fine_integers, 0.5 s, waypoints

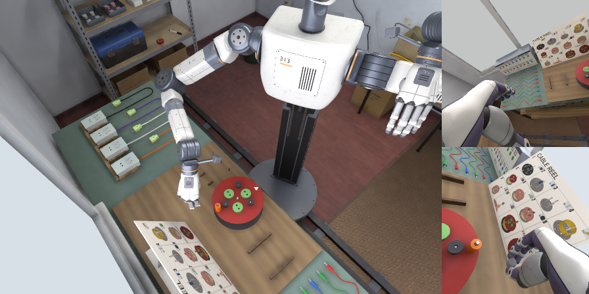R 549 -204 150, 0 -1 -100, 92 39 0, 10, tips 15 32 124, 24 58 126, 7 56 125, -10 43 56, -22 42 51. L 250 300 568, 0 0 -100, -100 0 0, 96, tips 15 12 123, 21 -106 124, 4 -106 125, -13 -107 122, -28 -104 102. Base. Camera 908 164 1177, -49 -32 -81, -46 89 -7
54876,-20430,15050,17275,26196,-92,1000,1515,3196,12449,2360,5772,12566,651,5621,12527,-1037,4328,5572,-2183,4157,5083,24965,29988,56847,22217,-22211,-10,9600,1509,1200,12309,2108,-10567,12423,399,-10621,12529,-1253,-10689,12155,-2813,-10440,10220,0,0,0

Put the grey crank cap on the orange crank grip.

52135,-13162,15036,14199,27988,18,0,1604,4221,12155,2235,5183,12361,624,5206,12419,-1060,4362,5547,-2109,4069,5148,24968,30017,56831,22218,-22210,0,9600,1509,1197,12309,2108,-10566,12423,399,-10620,12529,-1253,-10689,12155,-2813,-10440,10220,-3,-1,-1
